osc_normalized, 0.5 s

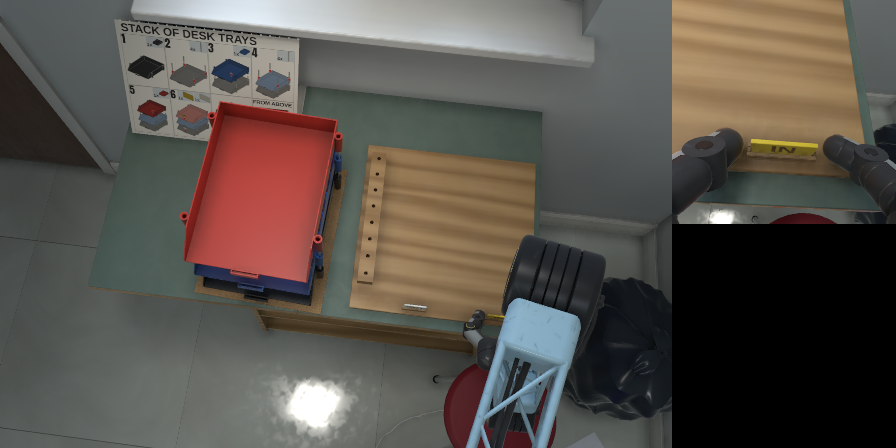R 650 -139 41, 76 2 -65, 9 -99 8, 60, tips 0 -43 176, 30 124 158, 0 40 178, -30 124 157. Camera 283 157 1522, 33 7 -94, 21 -98 0

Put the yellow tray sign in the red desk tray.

[0.000, 0.000, 0.000, 0.000, 0.000, 0.000, 0.36, 0.000, 0.033, 0.001, 0.000, 0.000, 0.000, 0.000, -0.033, 0.000, 0.000, 0.000, 0.000]
